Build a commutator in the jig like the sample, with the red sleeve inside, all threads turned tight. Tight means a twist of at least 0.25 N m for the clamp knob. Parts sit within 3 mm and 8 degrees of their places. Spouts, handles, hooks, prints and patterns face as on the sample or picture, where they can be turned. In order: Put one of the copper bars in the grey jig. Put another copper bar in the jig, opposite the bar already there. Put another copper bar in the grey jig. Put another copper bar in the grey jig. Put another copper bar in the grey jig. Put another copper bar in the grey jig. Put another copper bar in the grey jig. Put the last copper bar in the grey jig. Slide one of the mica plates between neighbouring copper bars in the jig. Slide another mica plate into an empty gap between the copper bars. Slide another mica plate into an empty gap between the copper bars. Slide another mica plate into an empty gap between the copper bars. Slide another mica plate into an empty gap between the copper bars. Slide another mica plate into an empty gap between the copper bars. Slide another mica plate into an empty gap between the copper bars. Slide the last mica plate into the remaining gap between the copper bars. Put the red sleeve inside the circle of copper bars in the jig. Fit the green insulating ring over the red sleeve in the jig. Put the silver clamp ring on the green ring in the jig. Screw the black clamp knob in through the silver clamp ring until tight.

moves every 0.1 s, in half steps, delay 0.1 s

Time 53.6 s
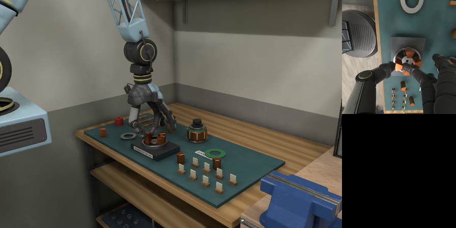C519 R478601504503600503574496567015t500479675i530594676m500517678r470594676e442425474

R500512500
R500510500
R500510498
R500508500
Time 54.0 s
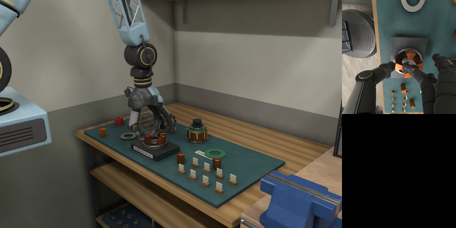C519 R478603504503600503574496567015t500479675i530594676m500517678r470594676e444427476

R500506500
hold
hold
hold
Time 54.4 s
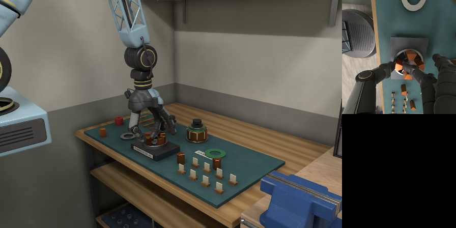C519 R478604504503600503574496567016t500479675i530594676m500518678r470594676e444427476

Rt500507498m500490497
Rt500502499m500496499
Rt500499500m500501500
hold
Rt500499500m500501500
Rt500499500
Rt500497500m500503500
Rt500496500m500504500
hold
Rt500498500i500513494m500503500r500513494
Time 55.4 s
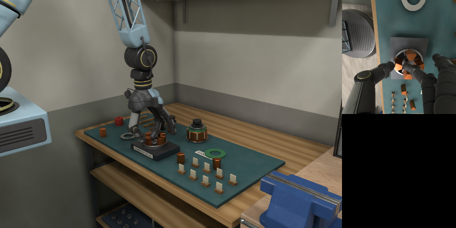C519 R478604504503600503574496567024t500475676i530594676m500522678r470594676e444427476

R500498500i500520489r500520489
R500484500i500523486r500523486
R500470500i500518487m500501500r500518487
R500460500i500512491r500512491
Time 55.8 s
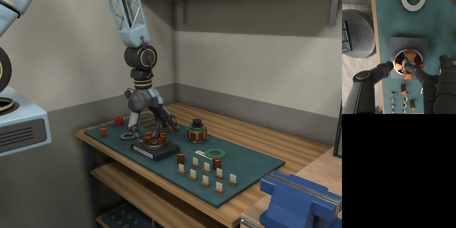C519 R478602504503600503574496567027t500474676i530615665m500524678r470615665e442425474

R503462496i500507494r500507494
R521476484
R543492467500502500500i500502498r500502498
R568500450500504500500
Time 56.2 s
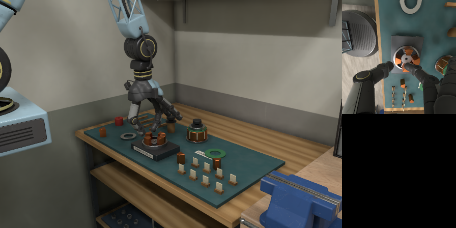C519 R479596503504600503574496567028t500474676i530623658m500524678r470623658e439422471

R582504440500506500500
R588514433
R586526435500504500500
R569534446500504500500
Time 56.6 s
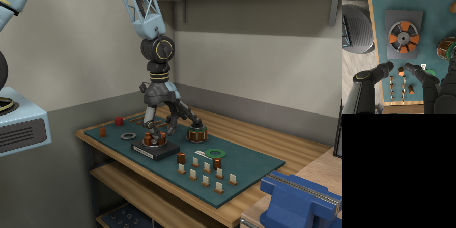C519 R497598490503600503576496565028t500474676i530625657m500524678r470625657e453426462

R550532463
R524522482
hold
hold
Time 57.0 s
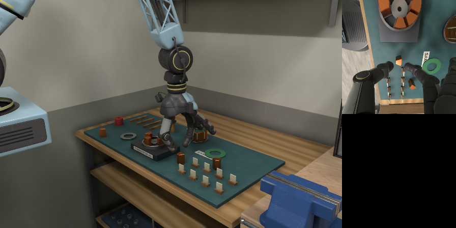C519 R506604484503600503577496564028t500474676i530625657m500524678r470625657e459430460

R498498500
hold
R500500500500502500500
hold
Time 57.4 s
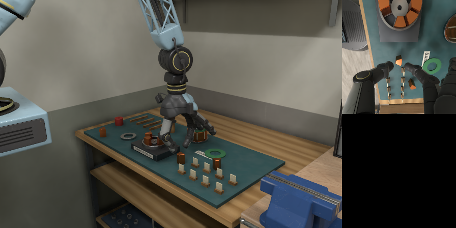C519 R506604484504600503577496563028t500474676i530625657m500524678r470625657e459430460

hold
hold
R500510500500502500500
R500520500500506500500
R502530502500506500500
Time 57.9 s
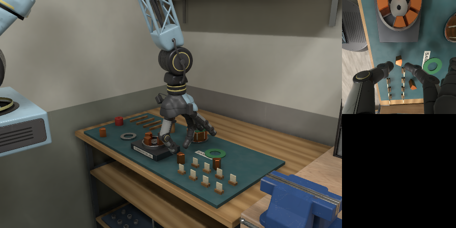C519 R506605484503600503578496562028t500474676i530625657m500524678r470625657e459430460

R502530502500504500500
R500524500
R500514500
R500506500
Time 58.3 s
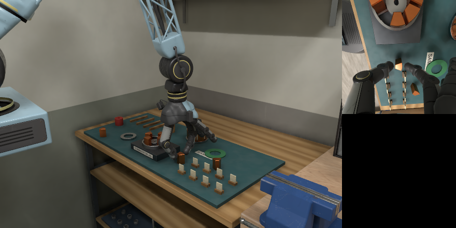C519 R506610484503600502580496560028t500474676i530625657m500524678r470625657e464435463

R500502500
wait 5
Rt500503500m500496500
Rt500504500m500495500
Rt500504500m500495500
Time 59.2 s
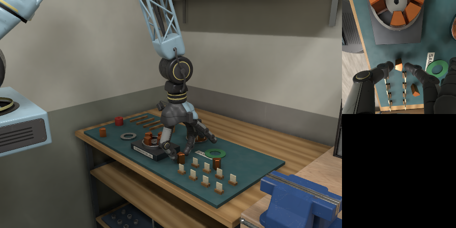C519 R506611484503600503580496560025t500475676i530625657m500523678r470625657e464435463

Rt500504500m500495500
Rt500504500m500495500
Rt500504500m500494500
Rt500502499i500499501m500496498r500499501
Rt500505498i500495505m500491496r500495505
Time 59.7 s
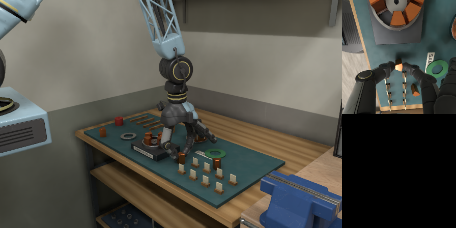C519 R506610484504600503580496560017t500478676i530624657m500518679r470624657e464435463

Rt500509496i500493506m500486493r500493506
Ri500493506m500486494r500493506
R500492500t500509497i500492506m500486495r500492506
R500478500i500492506r500492506
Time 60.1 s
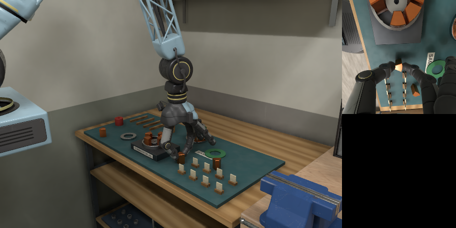C519 R506610484503600503580496560015t500479675i530617664m500517678r470617664e464435463

R494460511500492500500i500492506r500492506
R481446527500478500500i500492505r500492505e451464499
R466436551500462500500i500492505r500492505e443460501
R453436566500448500500
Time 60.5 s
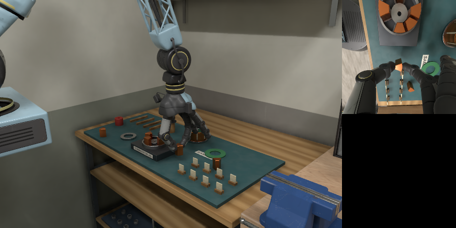C519 R504602487503600503573495568015t500479675i530608670m500517678r470608670e458430462

R449444576500440500500i500493504r500493504
R447458578500440500500
R446474581500440500500
R446488581500438502500
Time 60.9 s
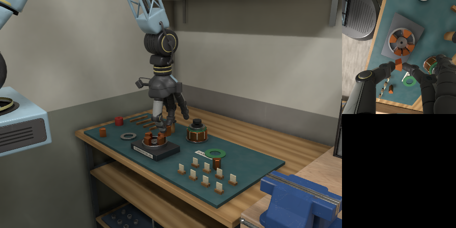C519 R492591505502600504535495594015t500479675i530601674m500517678r470601674e447423463

R454502571500446502500i500498501r500498501
R463514554500460502500
R478516532502476500500
R489510514502488500500
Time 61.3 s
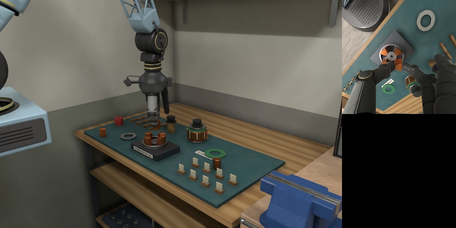C519 R484593516501600504505496600015t500479675i530599675m500517678r470599675e447425467

hold
hold
hold
hold
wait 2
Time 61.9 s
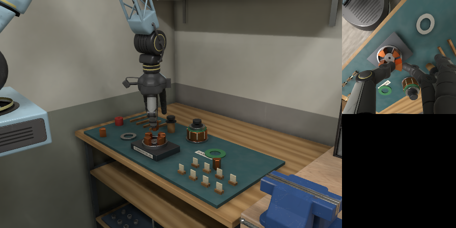C519 R483594517500600504504496600015t500479675i530599675m500517678r470599675e448425467

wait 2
R502506498
R502514498
R502520498
R500520498
R500520498
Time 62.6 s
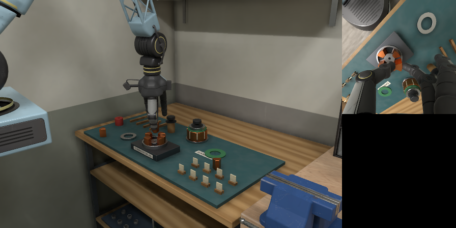C519 R484596516500600504504496600015t500479675i530599675m500517678r470599675e449426468

R500520500
R500516500
R498514500
R500512500500500498500
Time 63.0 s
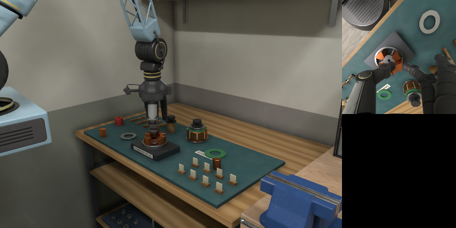C519 R484600516500600504504496600015t500479675i530599675m500517678r470599675e452429471

R500512500
R500512500
R500510498
R500506500
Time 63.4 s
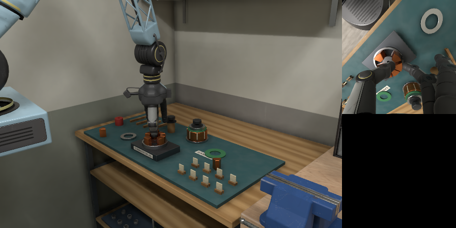C519 R484603516501600504504496600015t500479675i530599675m500517678r470599675e453431473

R500504500
hold
hold
hold
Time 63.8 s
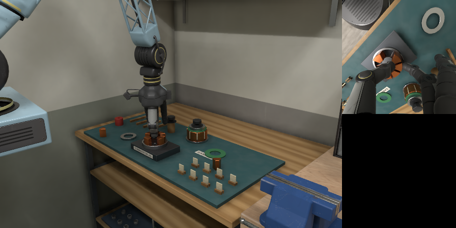C519 R484604516501600504504496600015t500479675i530599675m500517678r470599675e453431473

Rt500505499i500499500m500493498r500499500
R500500500t500501500i500501500m500499500r500501500
Rt500499500i500501500m500501500r500501500
hold
Rt500499499i500499500m500501499r500499500
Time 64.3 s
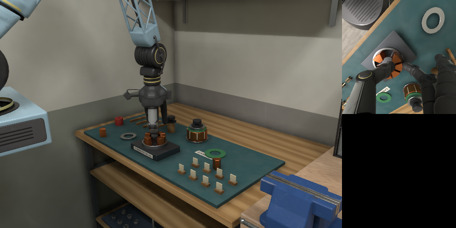C519 R484604516501600504504496600019t500477675i530599675m500520678r470599675e453431473

Rt500498500
Rt500495500m500504500
Rm500504500
Rt500497500i500504498r500504498
Ri500514491m500503500r500514491
R500492500i500516490r500516490
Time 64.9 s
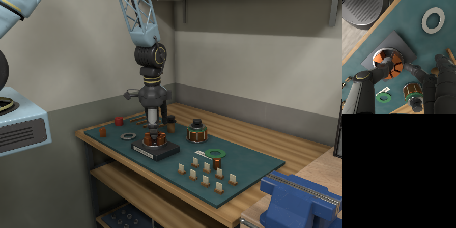C519 R484604516501600504504496600027t500473676i530600674m500523678r470600674e453431473

R500476500i500516489m500501500r500516489
R500464500i500513490r500513490
R500458500i500510492r500510492
R486470508i500507494r500507494
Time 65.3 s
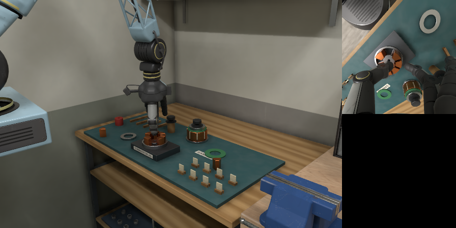C519 R484598516501600504504496600028t500473676i530620660m500525678r470620660e450427469

R463484522
R432496536
R410500548r500501499
R396500556
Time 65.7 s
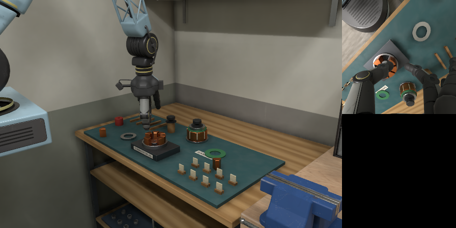C519 R475596521501600504504496600028t500473676i530624657m500525678r470624657e445426471

R391500559i500501500
R392500557
R394500557500502502500
R394508557
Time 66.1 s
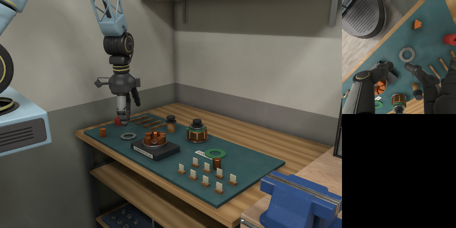C519 R453596533501600504504496600028t500473676i530625656m500525678r470624657e432424481

R393520559
R405532551
R428536539
R457528522
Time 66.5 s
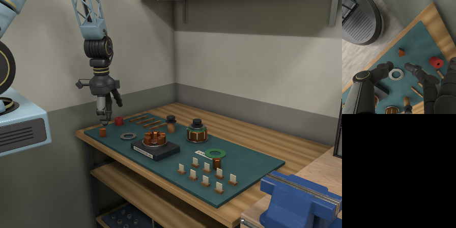C519 R431602545501600504505496600028t500473676i530625657m500525678r470624657e419428495

R482514509
R496502501
hold
hold
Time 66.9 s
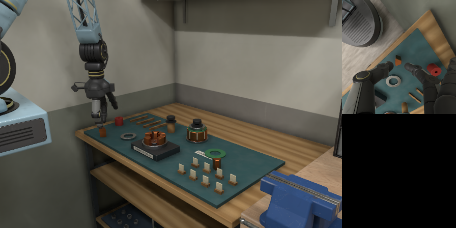C519 R428603546501600504505496600028t500473676i530625657m500525678r470624657e418429497

hold
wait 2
R500510500500496500500
R500522500500494500500
R500530498500494500500
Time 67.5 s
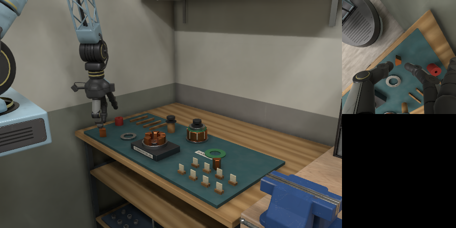C519 R428604546500600504504496600028t500473676i530625657m500525678r470624657e418429497

R502528498500494500500
R500522498
R500516500
R500508500
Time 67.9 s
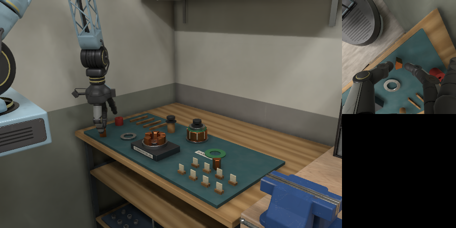C519 R429610546500600504500496600028t500473676i530625657m500525678r470624657e420433502

hold
hold
hold
hold
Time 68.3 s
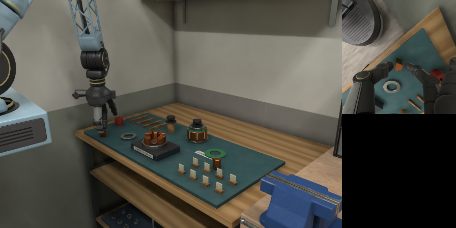C519 R429611546500600504500496600028t500473676i530625657m500525678r470624657e420434502

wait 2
Rt500503500m500496500
Rt500504500m500495500
Rm500495500
Rt500504500m500495500
Rt500504500m500495500
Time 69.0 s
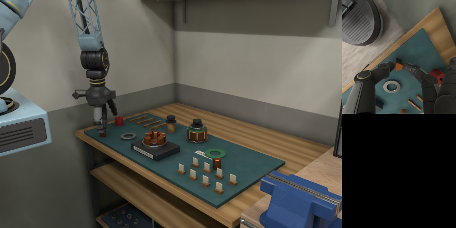C519 R429611546500600504500496600018t500478676i530625657m500519678r470624657e420434502

Rt500504500m500495500
Rt500501500m500497499r500500501
Rt500505498i500497503m500491496r500497503
Rt500508497i500493506m500486494r500493506
Rt500509496i500492506m500486494r500493506
R500492500t500510497i500492506m500485495r500492506
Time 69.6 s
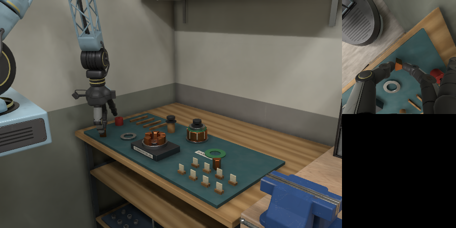C519 R429611546500600504500496600016t500478676i530623659m500517678r470622659e420434502

R500478500i500492506r500492506
R512460490t500509497i500492505r500492506
R531446473i500492505m500485494r500492505
R556438453500502500500i500492505r500492505
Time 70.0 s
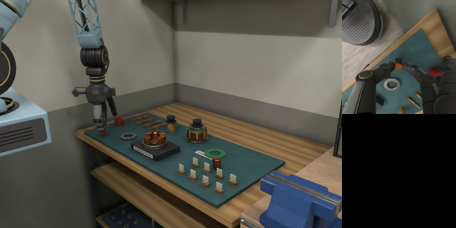C519 R430605545500600504500496600015t500479676i530611668m500517678r470612667e421429496

R575434439i500492505r500492505
R586442431i500492505r500492505
R589458427500502500500i500492504r500492505
R589476427
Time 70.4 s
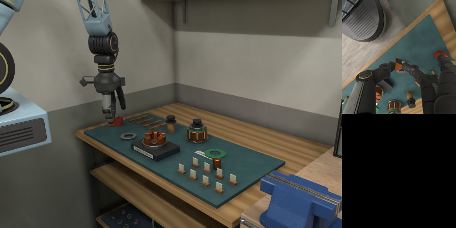C519 R445593532501600505501495600015t500479676i530602673m500517678r470602673e428421478

R587488427i500495502
R589496427498502500500
R589500427498504500500
R589500429
